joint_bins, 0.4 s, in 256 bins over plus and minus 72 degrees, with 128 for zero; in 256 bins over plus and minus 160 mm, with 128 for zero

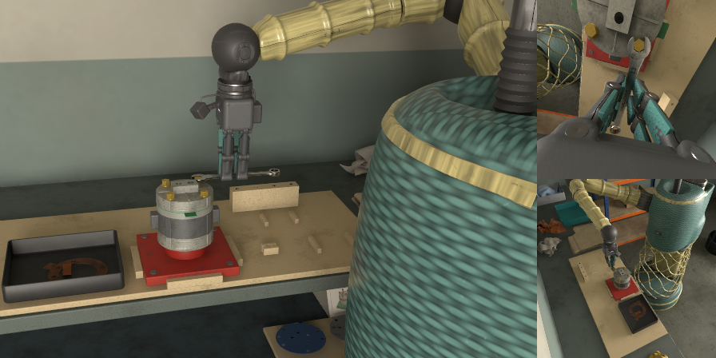R joints 121 41 67 119 108 78 10, 624 -105 179, 2 0 -100, 88 -48 2, 14. Torso joints 551. Base. Camera -247 658 642, 66 -65 -38, -69 -72 3

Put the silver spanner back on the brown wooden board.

127 130 128 127 126 129 114 0 128 128 128 128
